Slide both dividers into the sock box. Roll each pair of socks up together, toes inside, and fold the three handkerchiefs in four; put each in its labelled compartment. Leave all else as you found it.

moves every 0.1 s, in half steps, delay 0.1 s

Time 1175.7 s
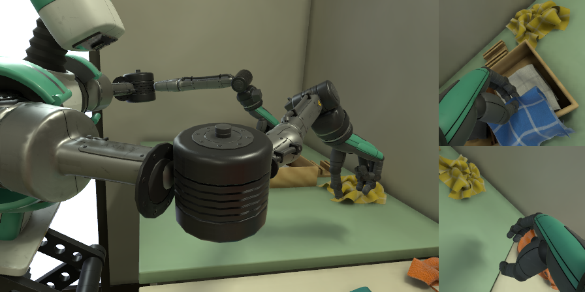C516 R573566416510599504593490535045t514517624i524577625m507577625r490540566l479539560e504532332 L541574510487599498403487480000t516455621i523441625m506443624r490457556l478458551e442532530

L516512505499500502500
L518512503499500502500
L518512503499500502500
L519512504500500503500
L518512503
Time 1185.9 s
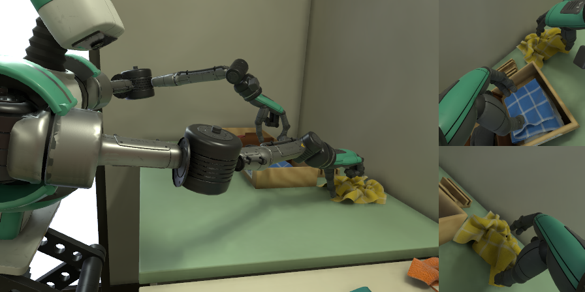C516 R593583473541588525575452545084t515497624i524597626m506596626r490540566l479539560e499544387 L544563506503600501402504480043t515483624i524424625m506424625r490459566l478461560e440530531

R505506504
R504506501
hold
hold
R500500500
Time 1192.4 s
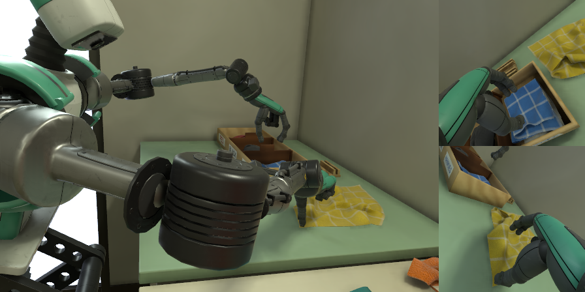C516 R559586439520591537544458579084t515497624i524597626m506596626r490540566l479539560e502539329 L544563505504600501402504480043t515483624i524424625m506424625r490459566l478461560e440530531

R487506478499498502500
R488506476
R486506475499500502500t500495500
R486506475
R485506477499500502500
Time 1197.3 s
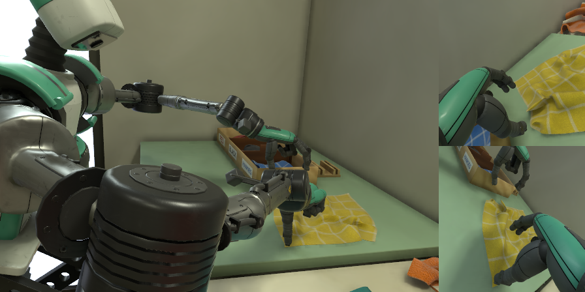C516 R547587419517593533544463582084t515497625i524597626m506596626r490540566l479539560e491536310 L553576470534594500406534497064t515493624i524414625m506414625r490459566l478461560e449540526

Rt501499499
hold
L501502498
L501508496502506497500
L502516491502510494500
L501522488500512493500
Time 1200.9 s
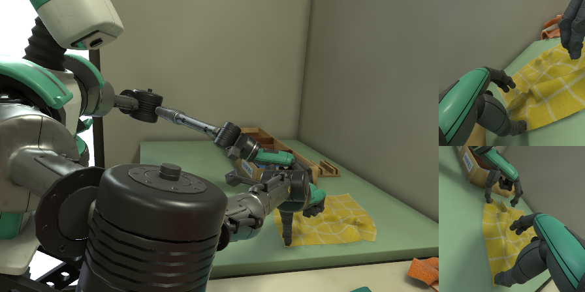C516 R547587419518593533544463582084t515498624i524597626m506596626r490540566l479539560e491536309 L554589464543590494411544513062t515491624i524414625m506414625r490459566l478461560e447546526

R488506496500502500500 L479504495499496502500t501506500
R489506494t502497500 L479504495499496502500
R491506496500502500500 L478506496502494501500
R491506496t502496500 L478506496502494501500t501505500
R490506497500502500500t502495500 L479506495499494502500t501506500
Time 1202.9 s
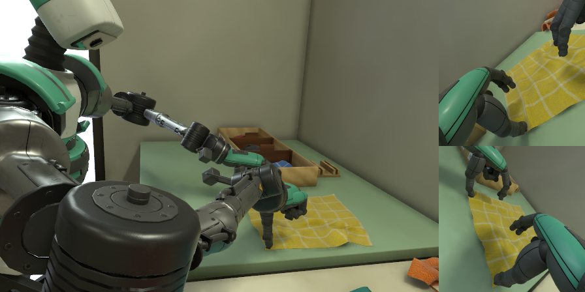C516 R538587416519594530549465580085t515496624i524597626m506596626r490540566l479539560e486538304 L533589459540592501408540499065t515494624i524414625m506414625r490459566l478461560e441549528

R488504496 L478506496502494501500
R488506496500502500500 L478506496502494501500t500505500
R491506496500504500500 L476506495499496502500
R491506496t501498499 L478506496499496502500t500505500
R491506496t501497499 L478504496502494501500
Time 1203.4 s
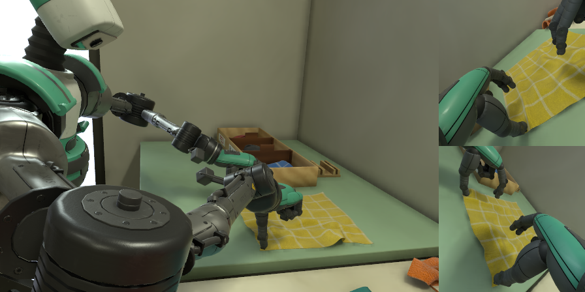C516 R535587415519594529550465579085t516497625i524597626m506596626r490540566l479539560e485539303 L527589458539592502408539495065t515494625i524414625m506414625r490459566l478461560e440550528

R491504496500502500500 L479504495502494501500
R491504496 L479506495499494502500t501504500
R490506497 L478506496499496502500
R492506497500502500500t501497500 L482506497
L490506497500498500500
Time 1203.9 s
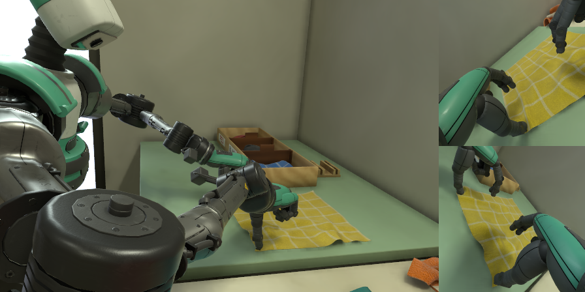C516 R533587414519594529551466579085t515497624i524597626m506596626r490540566l479539560e483539302 L522589457538593503408538491065t515493625i524414625m506414625r490459566l478461560e440551528

Lt501504499
hold
Lt501505499
R500504500t501499500i500499500m500499500 L500502500
R503496500499504502500t500504501m500498500 L503498500500500503500
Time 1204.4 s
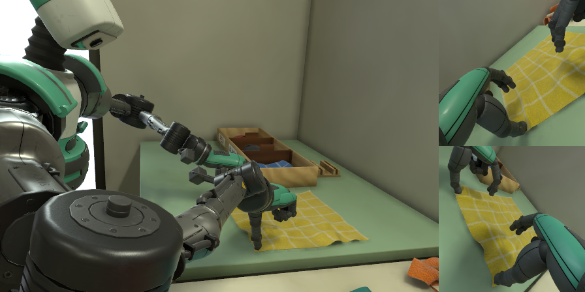C516 R532588414519594528552466578084t515497624i524597626m506596626r490540566l479539560e483539302 L521589457537593504408538490065t515493624i524414625m506414625r490459566l478461560e439551528

R506486502498510503500t500502500i500499500 L506490499500502503500
R510476503496514505500t500502500m500499500 L508484499501504506500
R511474506496514505500t500506501i500497501m500497500r500500498l500500498 L508482499501504506500t500498500
R515482506495516506500t500502500i500496500r500500501l500499500 L508488496499504504500t500496501
R520494507494520508500t500502500i500499500m500499500r500500501l501500500 L508496496500506503500
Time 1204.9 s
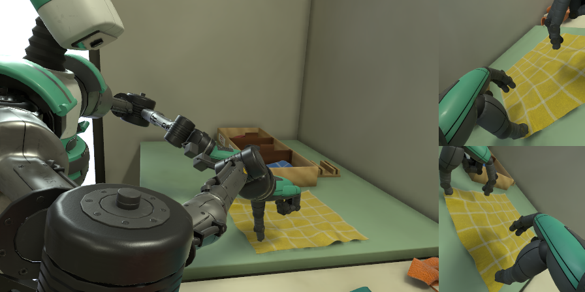C516 R534583414518595524560470574076t515502625i524594626m506593626r490540565l479539559e485539303 L522586456534594503406534493068t516496624i524414625m506414625r490459566l478461560e441550528

R522502507493522510500t500497499i500502499m500498500l500500501 L508500499500506503500
R523502509494524508500t500501500i500497500m500496500 L508498499500506503500t499499500
R521502508494524508500t500502500i500496500 L507498498499504504500
R521502508494524508500t500503500i500496500m500495500 L507498498499504504500
R522502507491522508500i500497500 L507500498499506504500
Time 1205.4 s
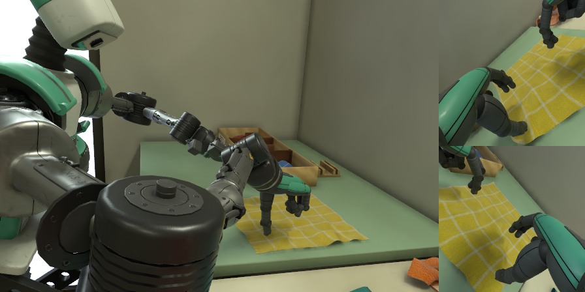C516 R540584416514598516576479562071t515503625i524590626m506589626r490540566l478539560e491539310 L524586456531595502405531497065t515493625i524414625m506414625r490459566l478461560e442549528

R524502508491522508500t500502500i500496500m500496500 L508498499
R522502507494522508500t500503500i500496500 L508498499500504503500
R521502508494524508500i500496500m500496500 L507498498500506503500
R521502508494524508500t500502500i500496500e523492537 L507498498499506504500
R523500509494522508500t500503500i500496500m500496500 L507498498499504504500
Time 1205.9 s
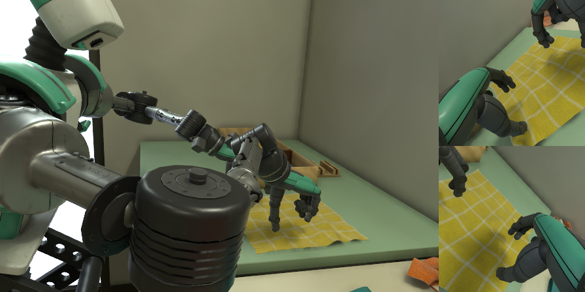C516 R545584417509599508588489546062t515507625i524585626m506583626r490540566l478539560e496540318 L526586455528596500404528501065t515493625i524414625m506414625r490459566l478461560e443548527

R524502508494522508500i500496500 L507500498499504504500
R522502507493522510500t500505500i500495500m500496500 L507500498500506503500
R522502507493524510500t500503500 L507498498500506503500
R521500505494522508500t500503500 L507498498500504503500
R514500505496514505500t500504500
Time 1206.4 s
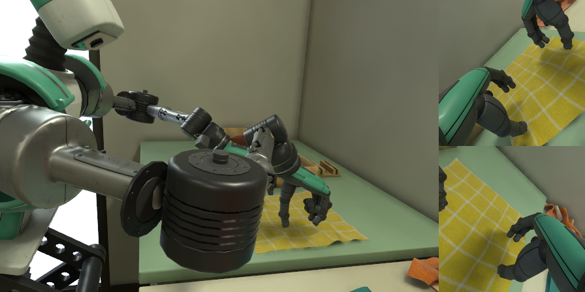C516 R551585419501600502596498528052t515511625i524578626m506578626r490540566l478539560e501538328 L528586454525597499403525505065t515493625i524414625m506414625r490459566l478461560e444548527

hold
R500500500t500501500i500499500m500499500 L500500500500502500500
Rt500505499i500497499m500497499r500500499l501500499
Rt500502500i500499500m501500500r500499500l501500500 L500500500
Ri500501500m500501500r500499500
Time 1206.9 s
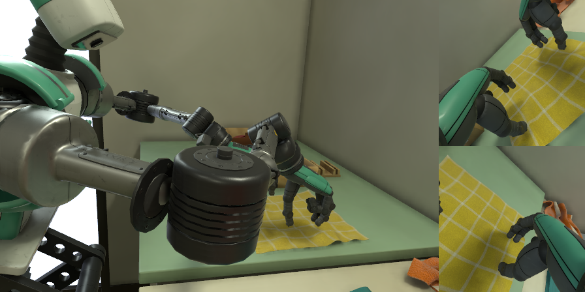C516 R552585419500600501597500525044t515517624i524576625m506576625r490540566l479539559e503538331 L529586454524597499403524507065t515493625i524414625m506414625r490459566l478461560e444547527

Rr500500501
hold
L498498499
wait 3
L508500503499494504500t500499500i500501500m500501500
L515500506498490509500t500494500i499503500m500503500r500500499l501500498
L521500505500488510500t501500500i499500500m500501500r500501500l501500500
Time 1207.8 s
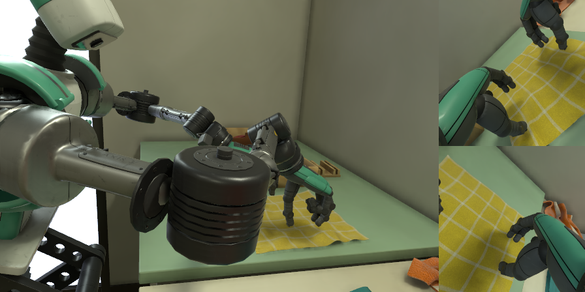C516 R552585419500600501597500525046t515516625i524578625m506577625r490540567l479539560e503538331 L529586454522597499403523504064t515493625i524414625m506414625r490459566l478461560e445547527

L521500505500486510500t500495500i500503500m500503500r500500499l500500499
L521500505498486509500t500499500i500502500m500502500r500500501l500500501
L521500508498486509500t500496500r501500500l500499500e524492488
L521500508500488510500t500499500i500502500m500502500r500500501
L520500507500488510500t500496500i500502500m500502500
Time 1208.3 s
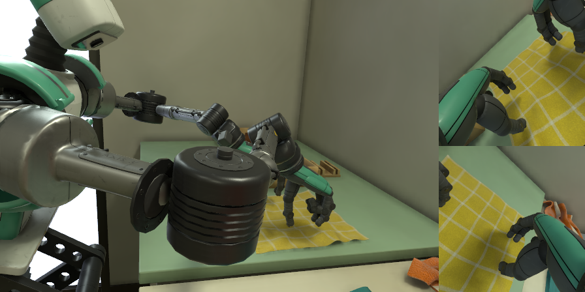C516 R552585419500600501597500525046t515516625i524578625m506577625r490540567l479539560e503538331 L534586456514599500401514493056t515488625i523417626m506417625r490460566l479461559e451547523

L520500507500488510500t500499500m500502500
L520500507498486509500t500497500i500502500m500502500
L521500508498486509500t500491499i500505500m500505499r500500498l500500498
L521500508500488510500t500501500i500501500m500501500r501500500l500501500
L520500507500488510500t500496500i500503500m500503500r500500499
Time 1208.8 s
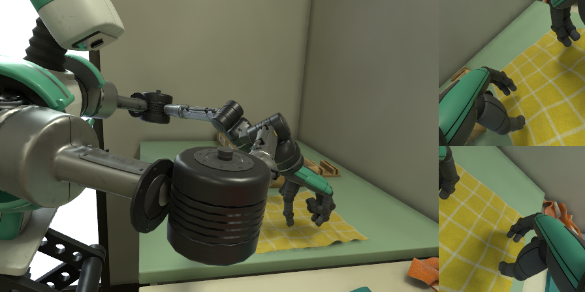C516 R552585419500600501597500525046t515516625i524578625m506577625r490540567l479539560e503538331 L539587458505600500402505481045t515482624i523422626m506422625r490460565l479460558e457546519

L518500506498488509500t500502500i500501500m500501501r500500501
L512500504498492506500m500501500
hold
hold
hold
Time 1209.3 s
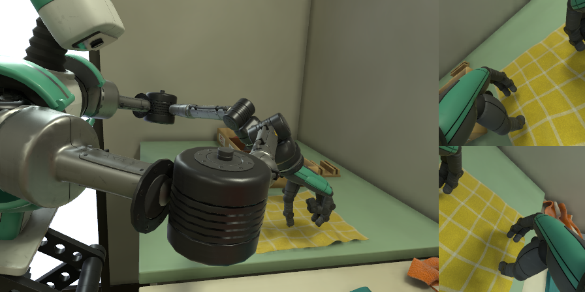C516 R552585419500600501597500525046t515516625i524578625m506577625r490540567l479539560e503538331 L542587459500600500403500475045t515483624i523423626m506423625r490460566l478461559e460546516

R500506500 L498506499
R502514501 L498514499
R502518501498500499500 L500518500
R502518501 L500518500501500498500
R500518500 L500518500
R500518500 L498516499
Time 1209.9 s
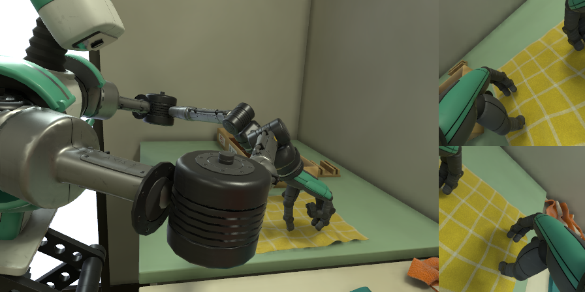C516 R552588420500600500597500525046t515516625i524578625m506577625r490540567l479539560e503539331 L542590459500600500403500475046t515483624i523423626m506423625r490460566l478461559e460547516

L500510500
hold
R500500500
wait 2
L500500500
R500504500 L500504500
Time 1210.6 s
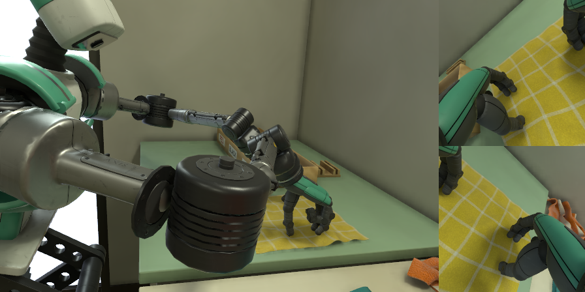C516 R552591420501600500597499525046t515516625i524578625m506577625r490540567l479539560e503541331 L542592459500600500403500475046t515483624i523423626m506423625r490460566l478461559e460548516

R500508500 L500508500
R498510499 L498508499
R498510499 L498510499
L500510500
R500512500t500499499m501500500
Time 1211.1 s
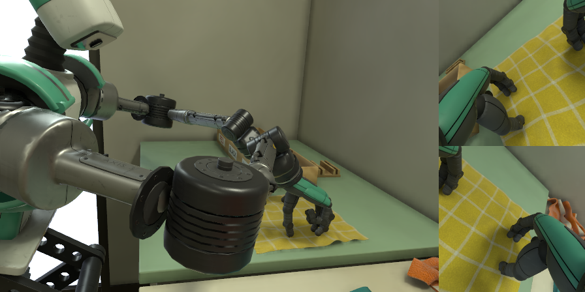C516 R552591420501600500597499525046t515517625i524578625m506578625r490540567l479539560e503541331 L542593459501600500403501475045t515483624i523423626m506423625r490460566l478461559e460549516

Lt500501501
R500510500
Lt500501501
Lt501502500
hold
Rt500500501
Rm500500501
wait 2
R498510499500500500500 L500510500502500501500t501502501
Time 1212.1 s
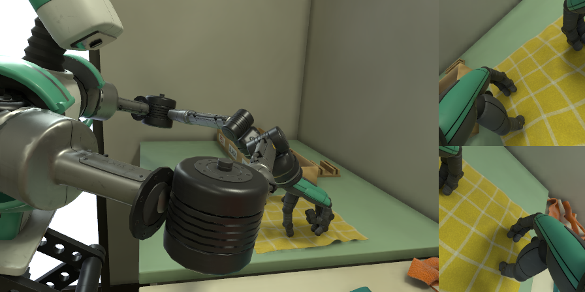C516 R552591420501600500597499525046t515516624i524578625m507577625r490540567l479539560e503541331 L542593459500600500403500475045t515483624i523423626m506423625r490460566l478461559e460549516

Rm499500500
hold
L499510502
Rm500501500 Lt501503500
hold
Lt501503500
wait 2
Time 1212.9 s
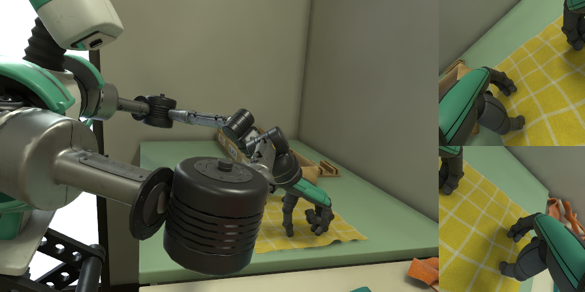C516 R552591420501600501597499525046t515517624i524578625m506577625r490540567l479539560e503541331 L542593459500600500403500475045t515483624i524423625m506423625r490460566l478461559e460549516

Rt501502500i500499500m500499500r500500499 Lt500498500i500502500m500501500
Rt501509499i500496500m500496500r500500498l500500499 Lt501491499i500505499m500504499r500500498l500499499
Rt501515498i500493499m500493499r500500497l500500497 Lt501484498i499508499m500507499r500500497l501500497
Rt501516497i499492499m500493498r500500497 Lt501484497i499508499m500507499l501499497
Rt501513497i499492499m500493498r500500497l501500497 Lt501486497i500507499m500507499r500500497
R500510500t500505500m500496500r500500497 Lt500495499r500500497l501499498
R498510499t500499501i500497500r500500497l501501498 Lt500501501i500503500m500502500l500500498
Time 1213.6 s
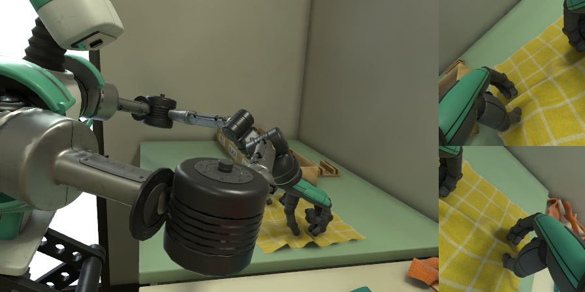C516 R553592420502600501597498525022t516533622i523570624m506569623r490540563l479539556e502541331 L542593459500600500403500475021t516467622i523432624m506431624r490460563l479460556e460549516

Rt499496502r500500497l500500498 L498510499t499504502i500501501m500500501r500500497l500500498
R498512499r500501498l500501498 Lt499505502l500500498
Rt500496501m500500501 Lr500499499l500499499
Rt500495501i501500501r500501500l500501500 Lt500504501i500499500
Rt500493502i501501501m500502501r500500502l500500502 Lt500506501i501498500m500498500r500500502l500500502
R498512499t499491502i501503501m500504501l500499503 Lt500509502i501496501m500497501r499499504l501502503
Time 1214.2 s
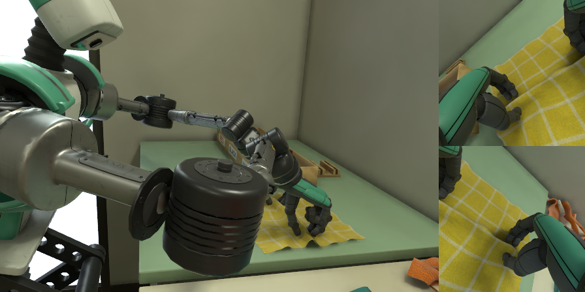C516 R553592420502600501597498525020t516532623i523567625m506567625r490541559l479540554e502542331 L542593459501600500403501475020t515468623i523434624m506433624r490459559l479459553e460549516

R498512499t499491502r500500506 Li501495501m500496501r500501506l500501505
R498512499t499490501i500504500m501504500 Lt500510502i500495501l500501504
Rt499489501l500500502 Lt500510502i500496501m500497501
R498510499t500489501i500503500 L499512502t500511502i500497501r500500501
Rt500489502i500502501m500502501l500500502 L499512502t500511501
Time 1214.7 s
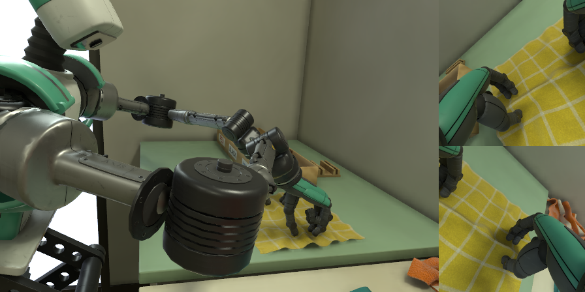C516 R552592420502600501597498525029t515527623i523571625m507571625r490541566l479539557e502542331 L542593459501600500403501475029t515473624i524429625m506429625r490460565l479461559e460549516

Rt500497501m500501501l500500502 L499512502t500505501i500501500m500502500
R500512500t501507499i500497499m499497499r500500499l501500501 L499510502i500502500
Rt501514497i500494498m499494498r500500497l501500498 Lt500497499i500503499m500502499
Rt502518496i499492499m500492498 Lt500492499i500505499m500503499r500499498l500499499
R501510498r500500497l501500497 Lt501487497i499507498m500505498r500500497l501500497
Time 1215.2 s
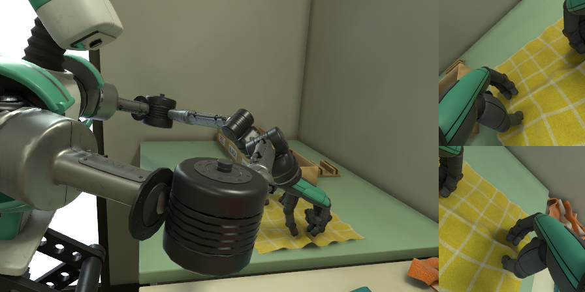C516 R552592420501600501597499525021t515531622i523568624m506568624r490541564l479539558e502542331 L542593459500600500403500475029t515475624i524431625m506431625r490460566l479461559e460549516

Rt501508498i499495499m500496499r499500497l500500498 Lt501484496i499507498m500507498l501499497
Rt500505499i500495499m500496499l500500498 Lt501487497i499506499r500500497
R498510499r500500497l500500498 L500508500i500504500m500504499r500500497l500500498
R498510499t500503500i500497500m500497500l500501498 Lt500496499i500503500m500503499l500500498
Rt500501501r500501497l500501498 L497510500t500498500i500503500m500503500r500500497l500500498
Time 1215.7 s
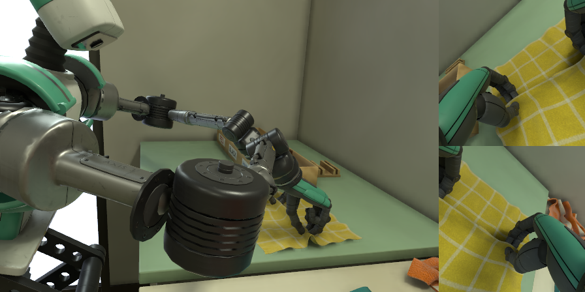C516 R553592420502600501597498525003t517543620i523561623m506561622r490540560l479540554e502542331 L542593459501600500403501475003t516458620i523440623m506439623r491460561l479460555e460549516

Rt499498501i500500501m500500501l500501498 Lt500502501i500501501m500501501l500499498
Rt499496502r500501498l500501498 L499510502t499504502i500499501m500499501r500499497l500499498
R498512499t499495502m500501501r500501499 Lt499505502m500499501l500499498
Rt499495502i501502501m500501501l500500501 L500512500t499505502i501498501m500499501r499498499l500499499
Rt500495501m500501501r500501501 Lm500499501r499499501l500500501
Rt500493502r500498503l501498502 Lt499506502i501497502m500498501r500501502l500500503
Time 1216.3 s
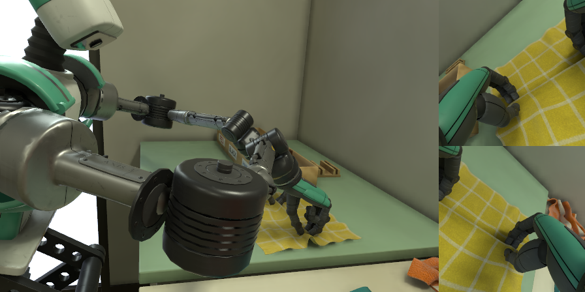C516 R552592420502600501597498525005t516541622i523560624m506561624r490542557l478541552e502542331 L542593459501600500403501475005t516461622i523442623m506440624r490458557l478459552e460549516

Ri501500502m500500502r500498509l501498507 Li501495502r500502509l501502508
R498512499 Lt500500501i500497501m500500501r500501507l501502506
R498512499t500500501i500502500m500500501r500500504 L500512500t500494499i499500500m500503499r500499502l500501501
Rt500509498i499499499m500496498r500501498l500501499 L500510500t501493498i500501500m500504499r500500497l500500497
R500512500t501515495i499495498m500493497r500500497l501500497 Lt501489496i500504499m500506498r500500497
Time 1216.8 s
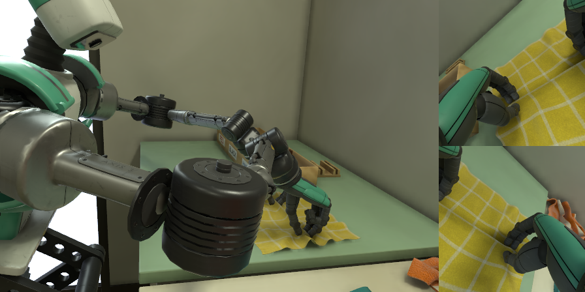C516 R552592420502600501597498525008t516537623i523561624m506560625r490540565l479539559e502542331 L542593459501600500403501475003t515459623i522441624m506441624r490459564l479461558e460549516

Rr500500497l501500497 Lt501491497i500505499r500500497l501499498
Rr500500497l501500498 L499510502m499505498r500500497l501499498
Rt501508497r500500497l500500498 Ll501499498
Rr500500497l500500498 Lt501490496m500506498r500499497l500500498
Ri500496499r500500497l500500498 Li499505498l500500498
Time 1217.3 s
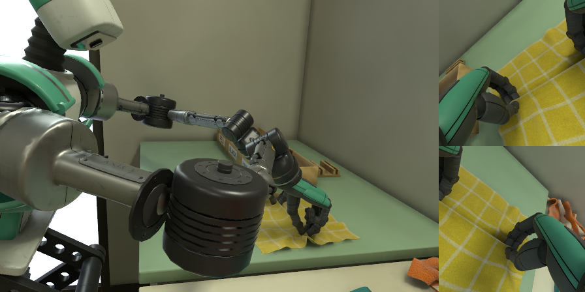C516 R552592420502600501597498525000t516544621i523558624m506556623r491540560l479539555e502542331 L542593459501600500403501475000t516456622i523443624m506443623r490460559l479460554e460549516

R498512499t501508497m499497499l500501498 Lm500504499r500499498l500500498
Rr499501498l500501498 Li499505499l500499498
Ri499496499 Lr499499499
Rt501508497m500497499l500501499
Rr500501499l500501499 Li500506498r500499499l500499500
Lr500499499
Rr500501499l500501499 Lm500504498
Rr500502499
R500510500 L498510499
R497500498 L496500499
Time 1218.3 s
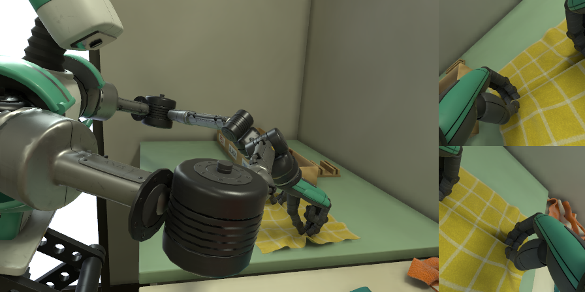C516 R552592420502600501597498525000t516544622i523558624m506555623r490543556l478542551e502542331 L542593459501600500403501475000t517456622i524443624m506445623r490457556l478458551e460549516

R494488498498500503500 L494490498
R494478498m500496499 L493478500500500503500
R494470498499500502500t501508497i499495499 L493468500499500502500
R492468497499500502500 L491468498
R492470497498500503500t501509497m500496498 L491472498
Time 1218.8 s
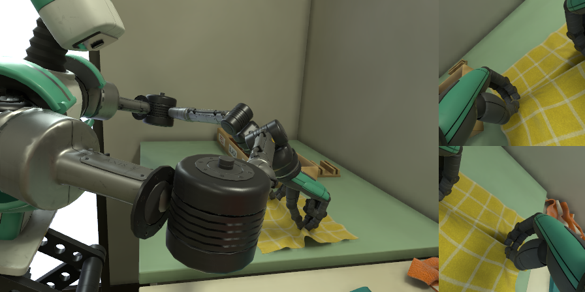C516 R551588419501600500597500525000t516545622i523558624m506555624r490543556l478542551e503540331 L541589459500600500403500475000t517456622i524443624m506446623r490457556l478458551e460548516

R490472497i500495498 L488474499500500503500
R487474498t501510496 L486474499
R482476497500500503500m500495498 L482474497500500503500
R482476497 L482476497
R482476497498500503500 L482476497500498503500
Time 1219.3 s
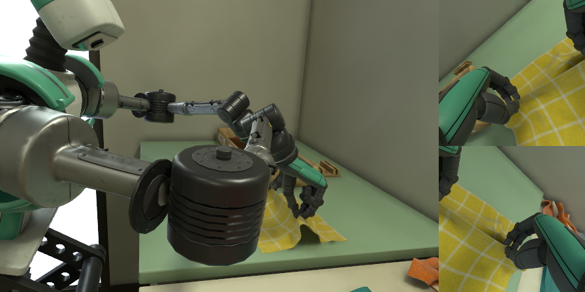C516 R548581419498600499597502525000t517545622i524558624m506555624r490543556l478542551e503538330 L537582458498600500403498475000t517456622i524443624m506446623r490457556l478458551e460546517

R484474495 L482476497
R484474495499500502500e499482494 L482474497498500503500
R484476495500498503500 L482476497
R484476495 L481476496499500504500
R482476497499500504500 L481476496t500491497
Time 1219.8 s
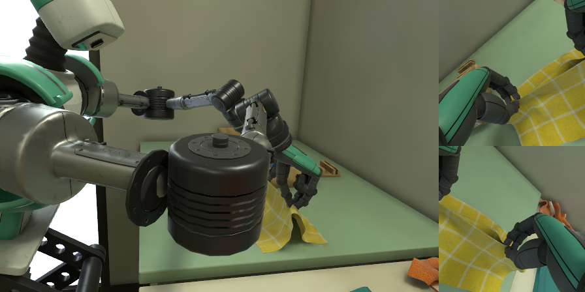C516 R543575418497600499597503525000t517545622i524558624m506555624r490543556l478542551e502534329 L533576457497600499403496475000t517456622i524443624m506446623r490457556l478458551e459544518

R482474497 L484474495e500484503
R482474497 L482474497499500502500e499484504
R484474495499500502500 L482474497t500491496i498506498e500486503
R482476497 L481478496500500503500
R479480495498498503500 L478480496500500503500
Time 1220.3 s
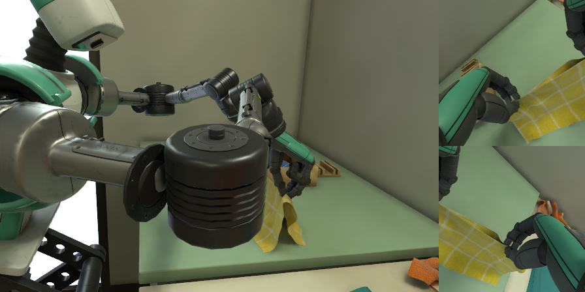C516 R539568417495600498597506525000t517545622i524558624m506555624r490543556l478542551e502532328 L528570456495600499403495475000t517455622i524443624m506445623r490457556l478458551e459541519

R475484494 L475484497
R473488493500500503500 L472488494499498504500
R473488493500500503500 L472490494
R473488493 L472490494
R473488493 L472488494499500502500
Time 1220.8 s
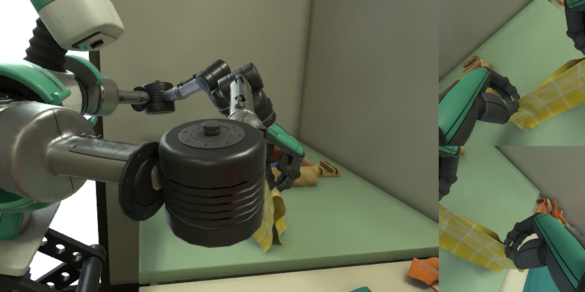C516 R533565415493600498596507526000t517545622i524558624m506555624r490543556l478542551e502531326 L522566455492600498404492474000t517455622i523443624m506446623r490457556l478458551e459539519

R472488494499500502500 L472488494
R473488493498500503500 L472488494500500503500
R472488494 L472488494500500503500
R473488493e496488492 L472488494499500504500
R473488493500500503500 L472488494
